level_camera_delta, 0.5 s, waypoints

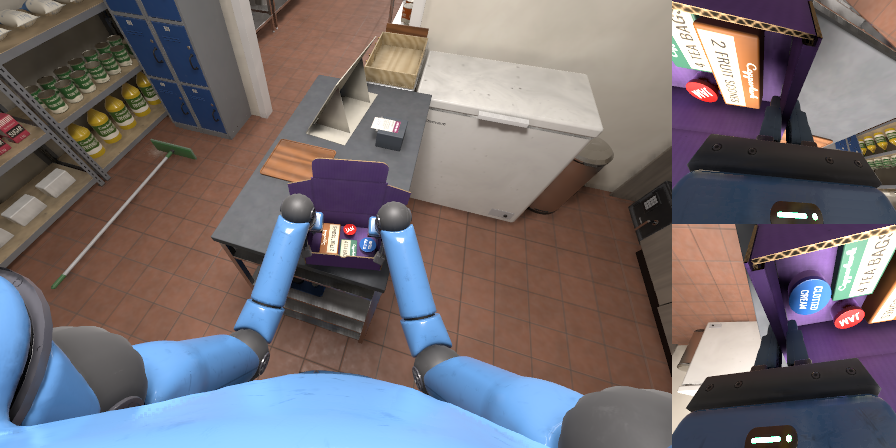R 138 729 443, 4 93 37, -99 0 10, 13. L -80 728 465, 4 93 37, -99 0 10, 13. Base. Camera 837, 0 83 55, 100 0 0

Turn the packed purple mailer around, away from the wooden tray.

R499500500500500500487 L500500500500500500487 B501446525
